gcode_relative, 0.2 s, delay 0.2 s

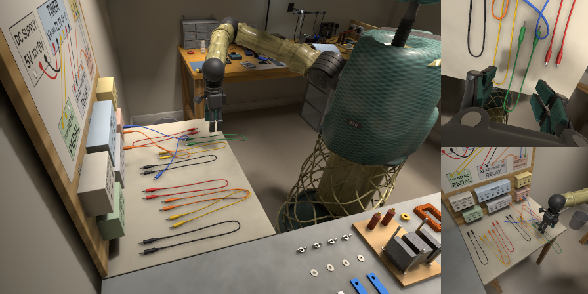R 543 -434 94, 0 0 -100, -48 -88 0, 77. Base. Camera 1171 255 676, -56 -57 -61, -73 69 3

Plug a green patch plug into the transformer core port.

G91 G1 X4.2 Y-0.9 Z-15.1 A0.1 B0.1 C0.2 S77.3
